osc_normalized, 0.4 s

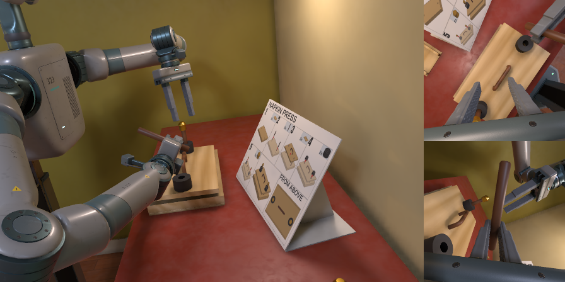R 433 -35 212, 14 99 -5, 51 -3 86, 16. L 454 121 251, 10 -17 -98, -74 -67 4, 59. Base. Camera 557 -965 565, -2 93 -36, 99 -3 -14

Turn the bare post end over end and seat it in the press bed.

[0.003, -0.003, -0.059, 0.011, 0.309, 0.009, 1.00, -0.025, -0.149, -0.033, -0.098, -0.117, -0.369, 0.08, 0.000, 0.000, 0.000]
